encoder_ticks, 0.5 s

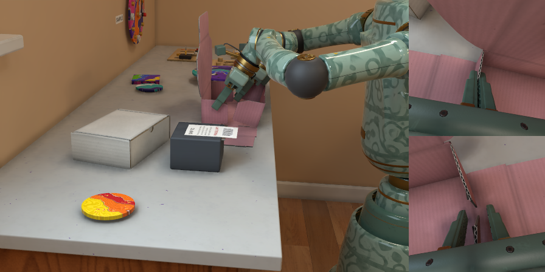R joints 82 38 -78 123 78 -113 117, 533 -136 878, 57 -2 -82, -2 -100 0, 33. L joints 92 31 -81 109 84 -107 109, 584 107 911, 55 0 -84, -1 -100 0, 2. Torso joints 231. Base. Camera 490 1474 1285, 9 -94 -32, -99 -10 3
2976,2482,1160,3445,2936,761,3380,33,3090,2404,1128,3289,3000,835,3287,2,231,0,0,2048

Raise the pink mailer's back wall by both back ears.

2966,2472,1161,3409,2906,789,3345,30,3092,2400,1126,3284,3006,830,3285,0,230,0,0,2048
